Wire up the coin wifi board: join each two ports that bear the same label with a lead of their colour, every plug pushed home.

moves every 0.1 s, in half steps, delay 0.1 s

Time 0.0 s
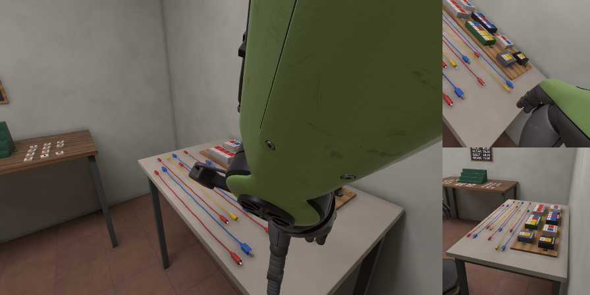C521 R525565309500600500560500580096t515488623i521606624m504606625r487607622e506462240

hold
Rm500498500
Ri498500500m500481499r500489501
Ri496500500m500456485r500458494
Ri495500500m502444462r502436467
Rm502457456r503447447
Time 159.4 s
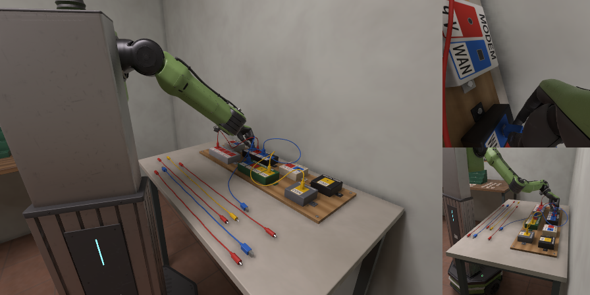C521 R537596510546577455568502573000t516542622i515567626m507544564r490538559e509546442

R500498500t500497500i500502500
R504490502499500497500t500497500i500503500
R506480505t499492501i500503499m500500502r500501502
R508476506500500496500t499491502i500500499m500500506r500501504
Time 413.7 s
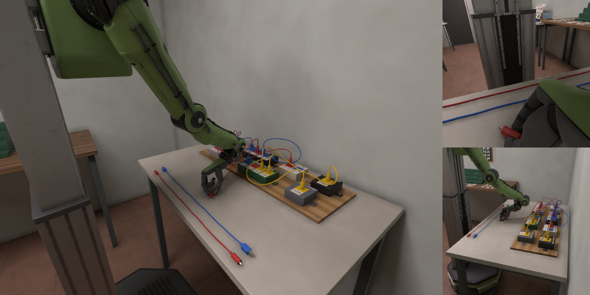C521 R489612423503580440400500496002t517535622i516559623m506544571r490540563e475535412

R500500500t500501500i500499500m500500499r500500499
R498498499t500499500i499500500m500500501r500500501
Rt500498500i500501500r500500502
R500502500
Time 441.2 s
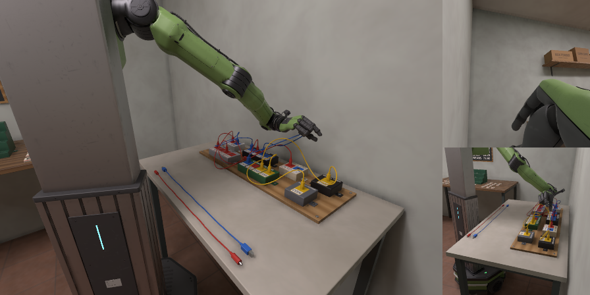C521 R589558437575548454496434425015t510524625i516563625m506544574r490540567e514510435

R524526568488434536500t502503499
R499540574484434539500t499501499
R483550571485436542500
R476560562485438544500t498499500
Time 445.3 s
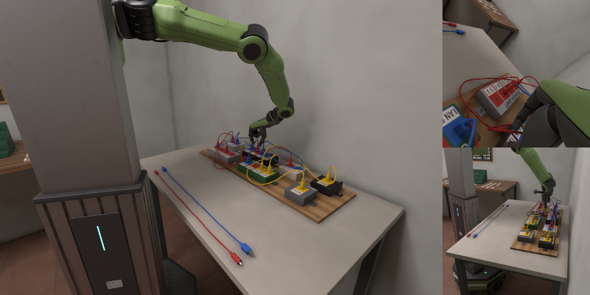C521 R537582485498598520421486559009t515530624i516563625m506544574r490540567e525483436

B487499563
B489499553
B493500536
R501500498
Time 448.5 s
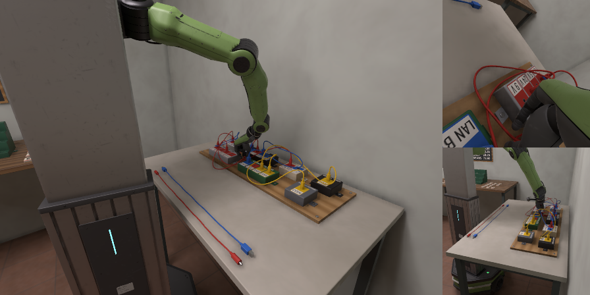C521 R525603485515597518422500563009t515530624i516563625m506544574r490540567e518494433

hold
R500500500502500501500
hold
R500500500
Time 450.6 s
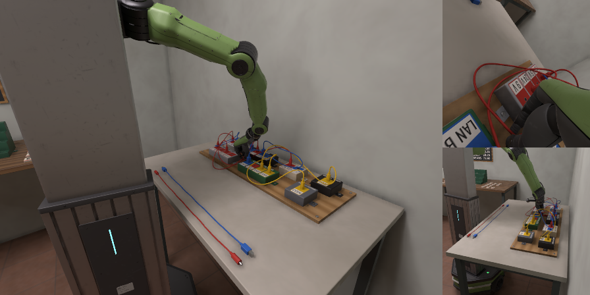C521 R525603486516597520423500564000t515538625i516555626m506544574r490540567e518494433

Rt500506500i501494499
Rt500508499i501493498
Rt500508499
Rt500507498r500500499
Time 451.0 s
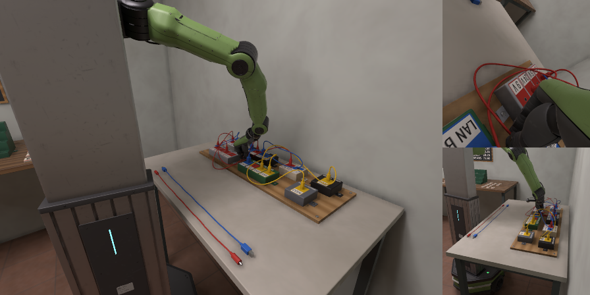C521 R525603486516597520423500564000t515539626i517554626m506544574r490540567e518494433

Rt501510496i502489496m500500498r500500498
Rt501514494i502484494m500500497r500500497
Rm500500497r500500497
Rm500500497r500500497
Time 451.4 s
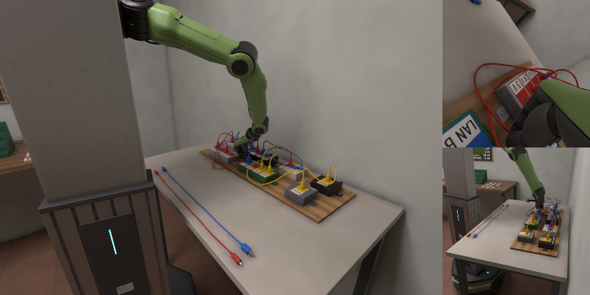C521 R525603486516597520423500564000t515540625i517553626m506544573r490540565e518494433

Rm500500497r500500497
Rm500500497r500500497
Rm500500497r500500497
Rm500500497r500501497
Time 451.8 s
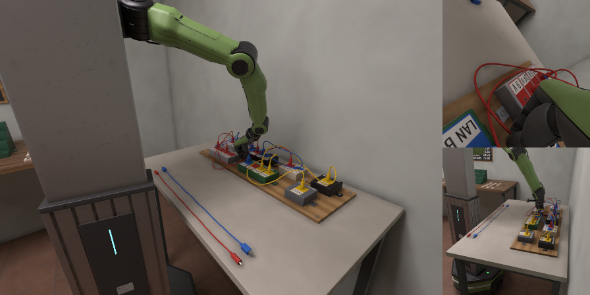C521 R525603486516597520423500564000t515540625i516552626m506544568r490540561e518495433

Rm500500497
Rm500500497r500501498
Rm500500497r500501498
R500498500
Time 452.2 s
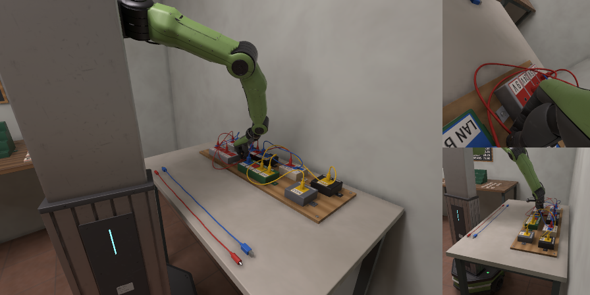C521 R525603486516597520423500564000t515540625i516552626m506544565r490541558e518495433

R500494500497498501500m500501498r500501499
R501488498495498502500r500501499
R500482500494496504500
R500484500496496505500
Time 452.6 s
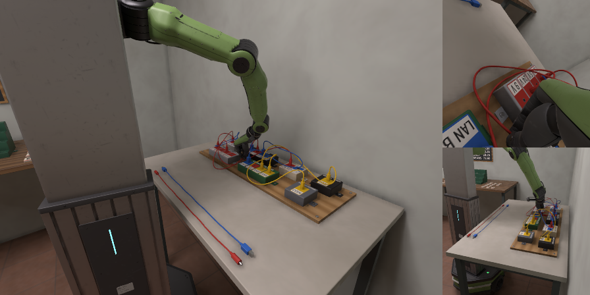C521 R525601485514598517422501562000t515540625i516552626m506545563r490543556e519492435

R498490499
hold
hold
hold
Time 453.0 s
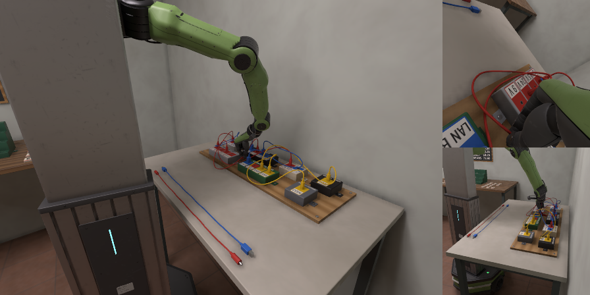C521 R525600485513598516421500562000t515540625i516552626m506545562r490543556e519491435

hold
R501490503497496503500
R501478503492492507500
R501466503490490513500
R499456502490488517500
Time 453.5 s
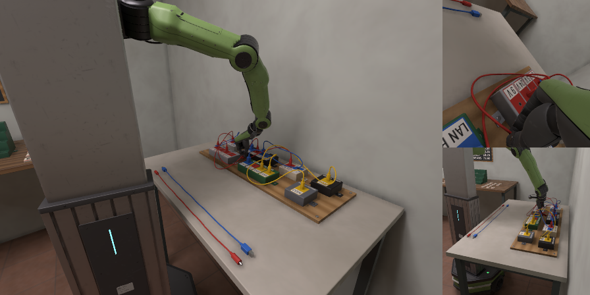C521 R525597486509599514419499559000t515540625i516552626m506545562r490543556e520487439

R499448502490486522500
R496444500492486527500
R490446498494488528500
R484450493496488529500
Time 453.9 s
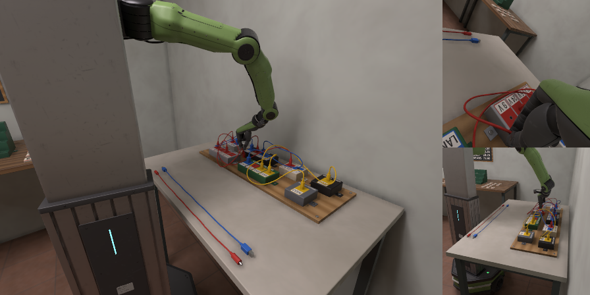C521 R524588486494600508415491552000t515540625i516552626m506545562r490543556e521483444

R479460493497490525500
R479472493498492519500
R486486496
hold
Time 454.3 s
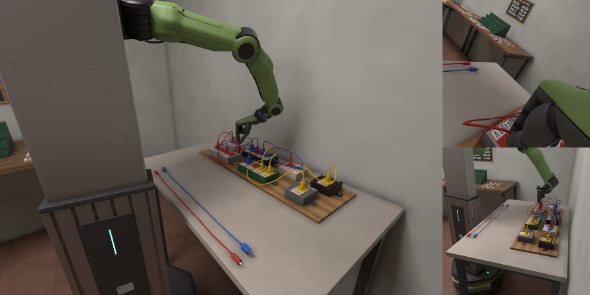C521 R520579484476597504414476546000t515540625i516552626m506545562r490543556e521482446

hold
hold
hold
hold
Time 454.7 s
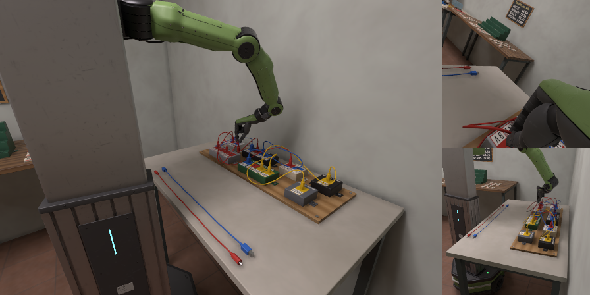C521 R519579484475597504414476546000t515540625i516552626m506545562r490543556e521482446

hold
R497486497499498508500
R490472493498494514500
R480464486497490521500
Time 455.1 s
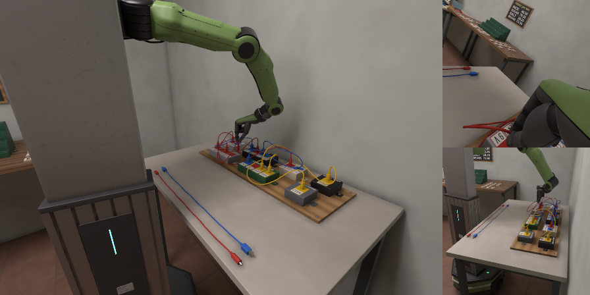C521 R519578484473596503415475545000t515540625i516552626m506545562r490543556e521482446

R469462477494492528500
R450460466483498538500
R430464460470506546500
R415490475463516538500
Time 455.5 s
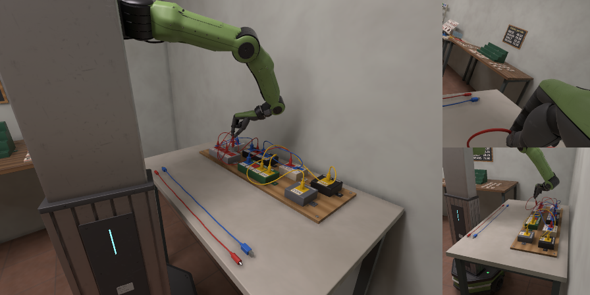C521 R510569478450587494421458545000t515540625i516552626m506545562r490543556e521483444

R407518497460526526500
R410540523461536513500
R419552542463542503500
R426554552465546500500
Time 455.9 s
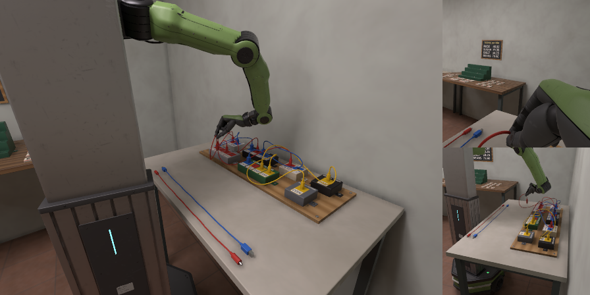C521 R493572477435574484438461568000t515540625i516552626m506545562r490543556e520487440

R434548549465546500500
R459530532478530499500
R488512512492512499500
hold
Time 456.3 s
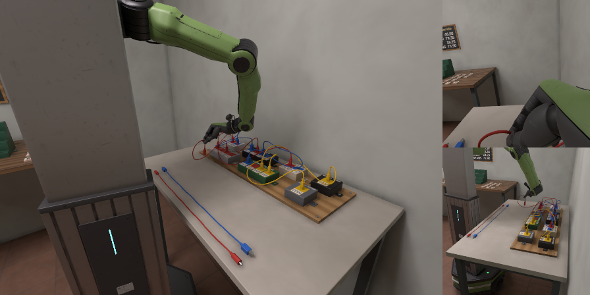C521 R479581486431571487462479590000t515540625i516552626m506545562r490543556e518493436

hold
R500500500
hold
hold
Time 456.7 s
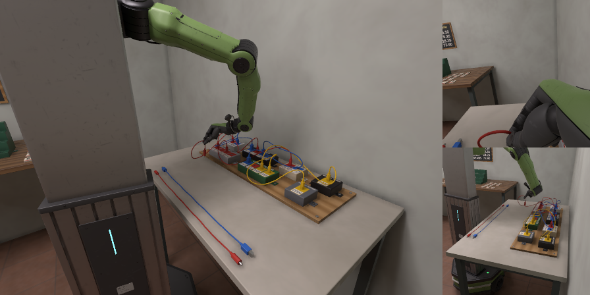C521 R479581487431571487462480590000t515540625i516552626m506545562r490543556e518493436

B500500499
B499500491
B498500477
B496500460
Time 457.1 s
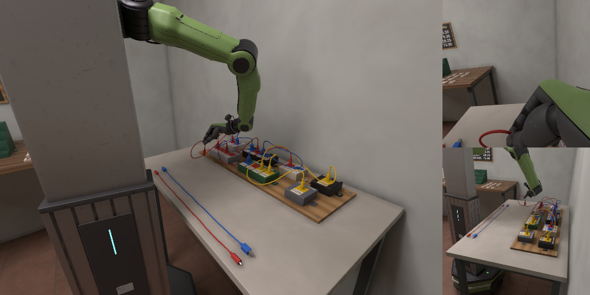C521 R480581486431571487463480590000t515540625i516552626m506545562r490543556e519493435

R502500496 B494500447
B493500437
R502500496 B493500431
B493501428
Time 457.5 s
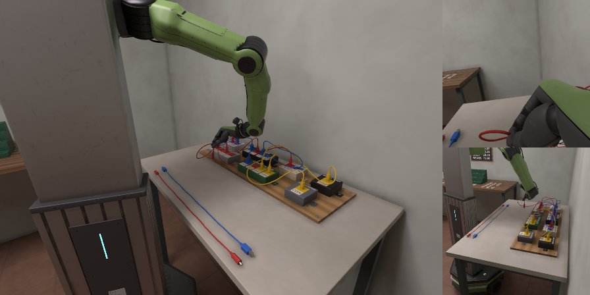C521 R492581472430571498476480595000t515540625i516552626m506545562r490543556e523493416

B492501428
B493500432
B494500439
B495500449
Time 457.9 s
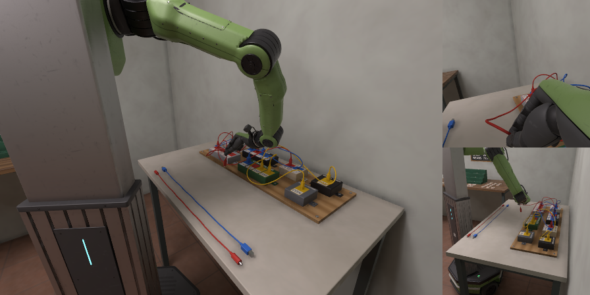C521 R506581449431571513497479598000t515540625i516552626m506545562r490543556e524493388

B496500462
B498500478
R498500504
R498498505
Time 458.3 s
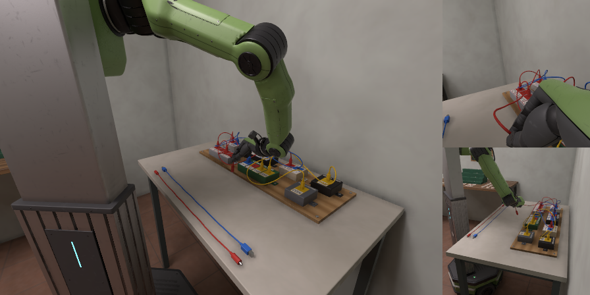C521 R511581435433571521508479597000t515540625i516552626m506545562r490543556e521493372

hold
hold
R499500497
hold
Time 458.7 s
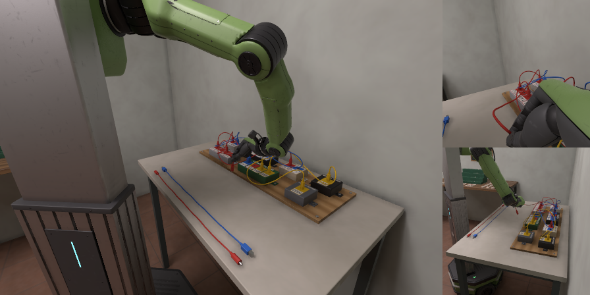C521 R511581436433571521508480598000t515540625i516552626m506545562r490543556e522493373

hold
hold
R499480513496496509500
R494462524491494520500
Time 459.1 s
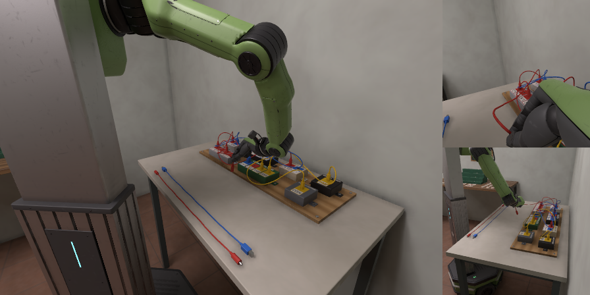C521 R511581436432571520508480598000t515540625i516552626m506545562r490543556e522492373

R465466539486500526500
R436484544481512527500
R437518533475530517500
R456550515469544506500
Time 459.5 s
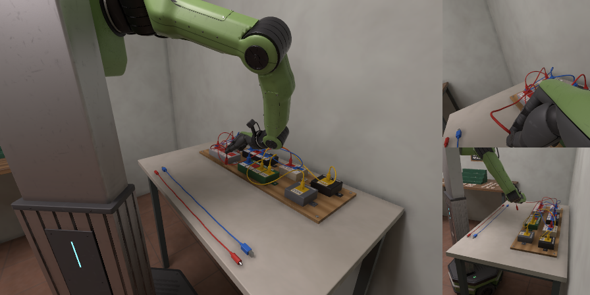C521 R502575444421560516515493599000t515540625i516552626m506545562r490543556e523491374

R479564502467552500500
R495562498468550499500
R500540500479532497500
hold
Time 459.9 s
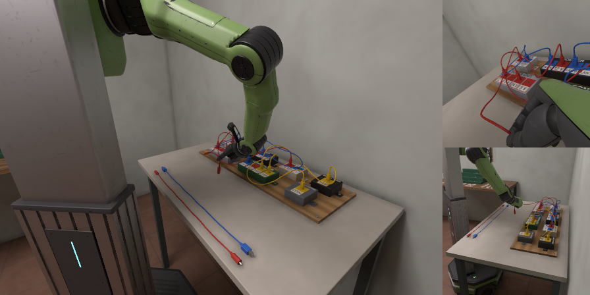C521 R498587445429564528548515587000t515540625i516552626m506545562r490543556e517496367

hold
R500500500500500500500
hold
hold
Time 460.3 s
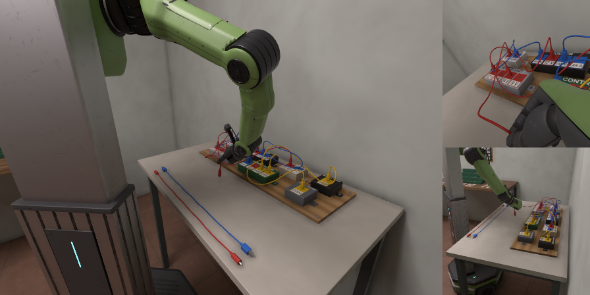C521 R498588445430565529550516585000t515540625i516552626m506545562r490543556e516497367

hold
R503512497497504497500
R505524494495510491500
R498528499496512489500
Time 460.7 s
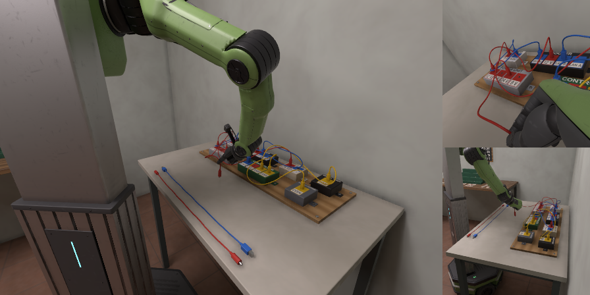C521 R498589445431566529551516585000t515540625i516552626m506545562r490543556e516497366

R489526510500514489500
R478526523503514488500
R471528531506514487500
R466534537506514487500
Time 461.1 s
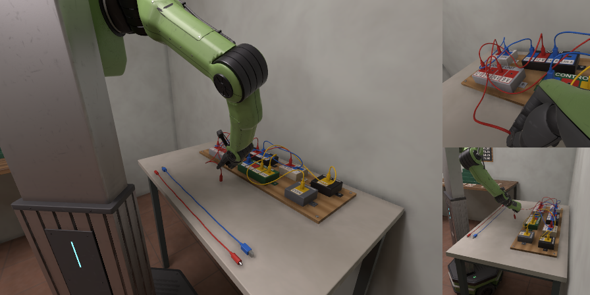C521 R496596448440571537561511578000t515540625i517552626m506545562r490543556e505508362

R464538541508514488500
R463540538507512490500
R464542536506510492500
R467538533503508493500
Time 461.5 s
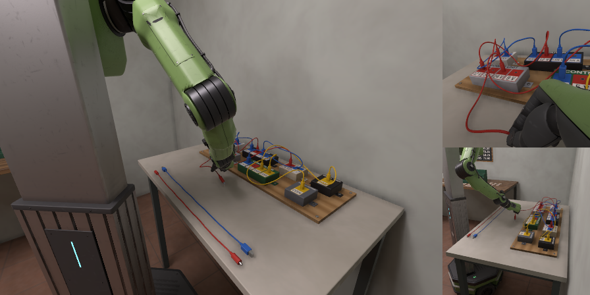C521 R490603455449574545568503573000t515541625i517551625m506545562r490543556e493519362

R474530528502506495500
R483520519
R491512511501502498500
R496506505
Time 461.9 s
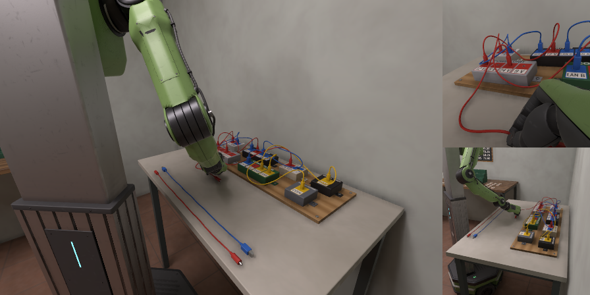C521 R484610461454575549572498570000t515541625i517551625m506545562r490543556e481529366

hold
hold
hold
Rt501511496i502490496m500500501r500500501
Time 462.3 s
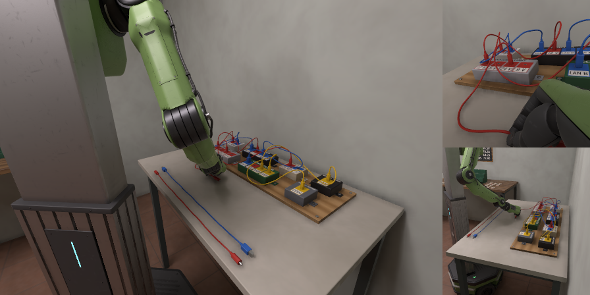C521 R484611462455575549572498570000t515541625i517551625m506545562r490543556e481529366

Rt500499499i500502500m500499505r500499504
Rt500486500i499515501m500498510r500498508
Rt500482500i498520500m500500508r500499507
Rt501482500i499519499m500500506r500499506
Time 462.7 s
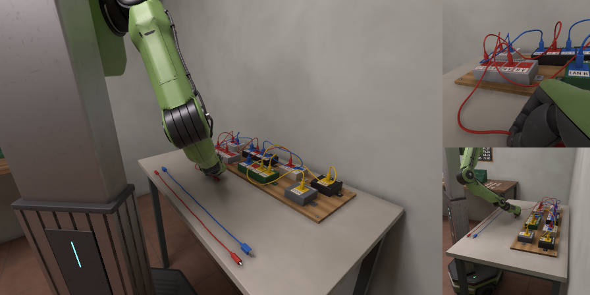C521 R484610462455575549572498570001t515535624i516558626m506543569r490541561e481529366

Rt500491499i499510499
Rt500497500i500503500r500499502
Rm500500501
Ri500499500m500500501
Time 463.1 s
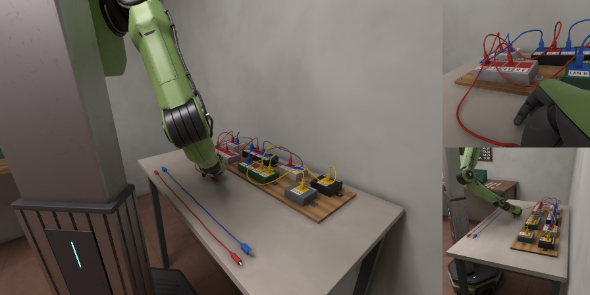C521 R484610462455575549572498570021t515522624i515572625m506544573r490540566e481529366

hold
hold
hold
hold
hold
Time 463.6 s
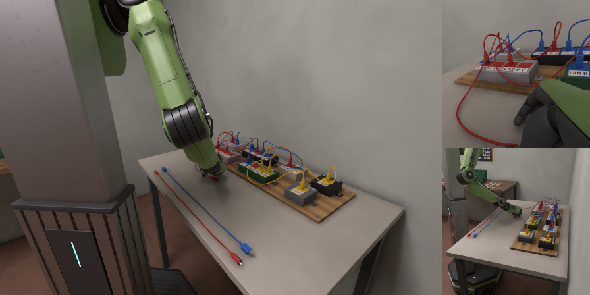C521 R484610462455575549572498570020t515522625i515571625m506544574r490540566e481529366

R500496500
R501490498500498500500
R504478495
R508468493499496502500
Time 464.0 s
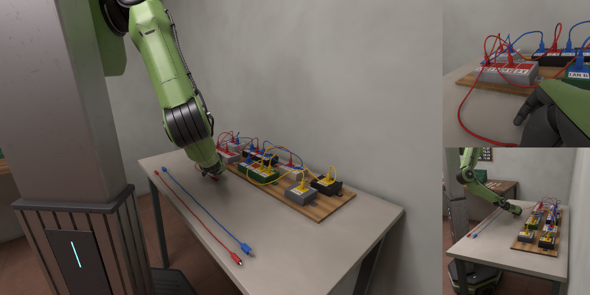C521 R484608461454575548571498570020t515522625i515571625m506544574r490540566e483528365

R510458492498494504500
R511450490499494506500
R508460493498494505500
R503480497499496502500
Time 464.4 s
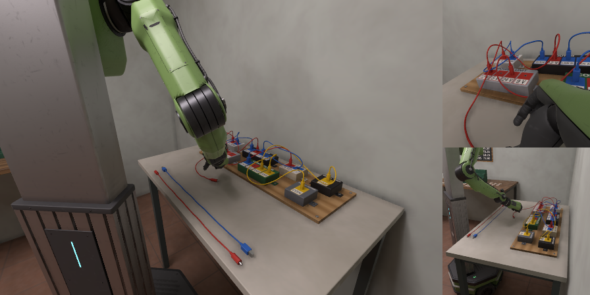C521 R486600459450574546568501573020t515522625i515571625m506544574r490540566e490522362

R500494500
hold
hold
R500496500
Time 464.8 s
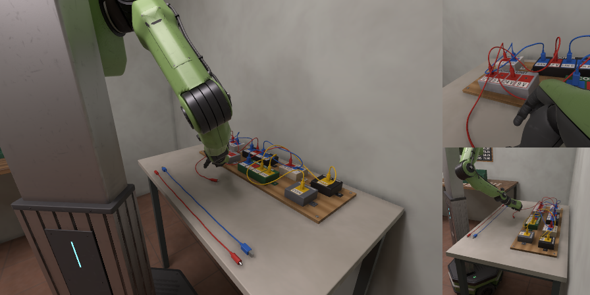C521 R486598459449574545567501574020t515522625i515571625m506544574r490540566e493519362

R500482500e500484500
R500466500e498466499
R500452500e503452499
R498448499e505450498
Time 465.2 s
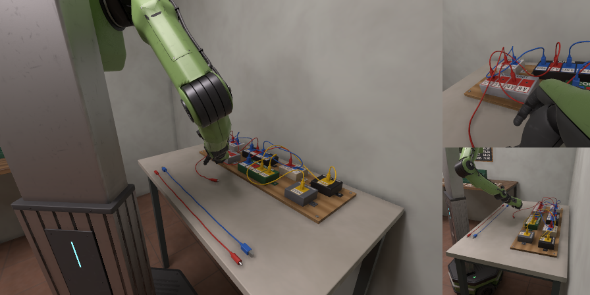C521 R486593459449573545567502574020t515522625i515571625m506544574r490540566e493516362

R498450499e503450499
R501460498e496458500
R500476500e496474500
R500492500
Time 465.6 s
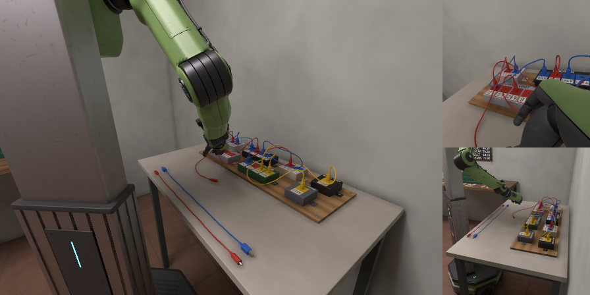C521 R486583459449574545567501574020t515522625i515571625m506544574r490540566e493504362

hold
hold
hold
hold
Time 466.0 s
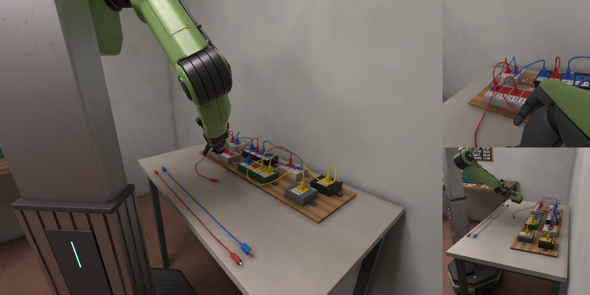C521 R486584459449573545567501574020t515522625i515571625m506544574r490540566e493504362

B500500504
B500500517
B500500535
R498500504 B500500551
B500500561
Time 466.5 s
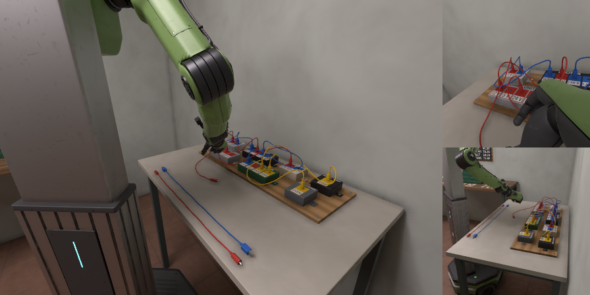C521 R482584464446573541562501578020t515522625i515571625m506544574r490540566e495505369

B500500566
R498498499 B500500565
B500500558
B500500546
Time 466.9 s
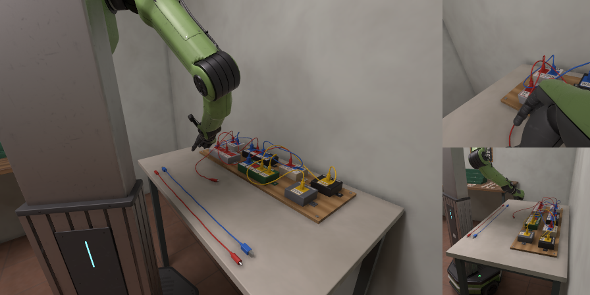C521 R469583476440573532548501588020t515522625i515571625m506544574r490540566e498505382

B500500529
B500500512
R503500499
hold
